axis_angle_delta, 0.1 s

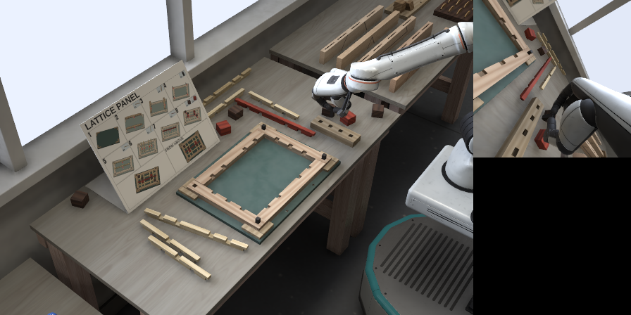R 507 137 76, 0 -42 -91, 100 -2 1, 0, tips 24 51 154, 26 79 156, 9 64 89, -14 60 80, -31 59 73. Base. Camera -255 1600 1318, 47 -58 -67, -78 -62 0

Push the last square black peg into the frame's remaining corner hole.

position: 0.1 0.0 0.7; rotation: -0.59 0.72 -0.36 0.2; thumb: 0.1 0.4 -0.2; index: 0.1 -0.4 -0.3; middle: 0.0 -0.1 0.0; ring: 0.0 0.2 0.0; little: 0.1 0.0 0.0
base: 0.0 0.0 0.0
